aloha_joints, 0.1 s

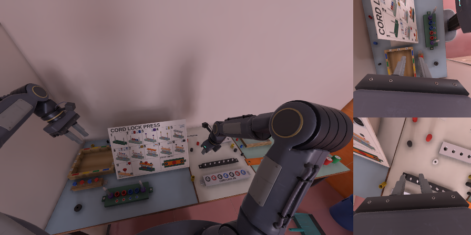R joints -4 22 -16 111 -9 33 -31, 458 -261 122, 21 11 -97, 44 -90 -1, 34. L joints 33 30 35 62 -18 97 -103, 501 330 305, -7 -33 -94, -98 21 0, 31. Torso joints 493. Base. Camera 57 -15 735, 76 -14 -64, -18 -98 0
[0.573, 0.526, 0.619, 1.076, -0.308, 1.688, -1.805, 0.29, -0.073, 0.389, -0.275, 1.942, -0.155, 0.578, -0.546, 0.31, 0.493, 0.000, 0.000, 0.000]

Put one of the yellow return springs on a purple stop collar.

[0.573, 0.526, 0.619, 1.079, -0.308, 1.685, -1.805, 0.29, -0.019, 0.453, -0.349, 1.807, -0.112, 0.661, -0.574, 0.31, 0.494, 0.000, 0.000, 0.000]
